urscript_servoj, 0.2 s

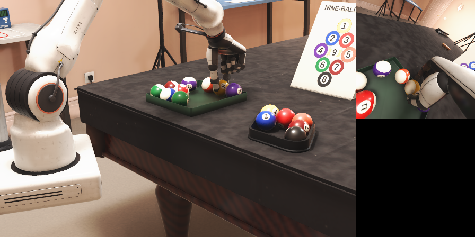R joints -30 33 85 12 32 -38, 665 413 50, -1 0 -100, 71 70 -1, 29, tips 22 31 176, 22 102 178, 9 62 98, -14 57 88, -30 57 79. Torso joints 405. Camera 96 -1301 534, 22 92 -32, 97 -25 -5
servoj([-0.5209, 0.5788, 1.4773, 0.2009, 0.5668, -0.6569])
rq_move(201)
set_thumb([0.022, 0.031, 0.176])
set_index([0.022, 0.102, 0.178])
set_middle([0.009, 0.062, 0.098])
set_ring([-0.014, 0.057, 0.088])
set_little([-0.030, 0.057, 0.079])
set_torso([0.405])

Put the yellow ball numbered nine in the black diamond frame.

servoj([-0.5188, 0.5542, 1.4617, 0.1703, 0.6089, -0.6470])
rq_move(230)
set_thumb([0.023, 0.057, 0.171])
set_index([0.025, 0.079, 0.173])
set_middle([0.009, 0.062, 0.094])
set_ring([-0.014, 0.058, 0.084])
set_little([-0.030, 0.058, 0.076])
